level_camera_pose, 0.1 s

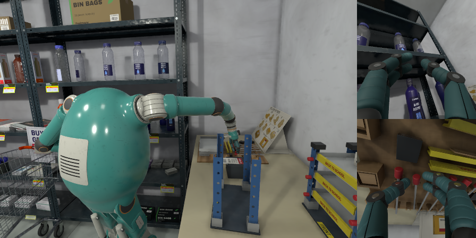R 369 495 1245, 23 97 7, -13 -4 99, 22, tips 0 -20 146, 12 19 147, -12 19 147. L -413 218 1291, 47 -83 31, 82 27 -50, 15, tips 0 17 145, 12 -15 146, -12 -15 146. Base. Camera 539, -1 21 98, 100 3 0
R592624561523597507487496599022t500500500i500500500m500500500 L397554573547417531582527450015t500500500i500500500m500500500 B500500500

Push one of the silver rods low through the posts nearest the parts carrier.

R593626562523597507487496599022m500499500
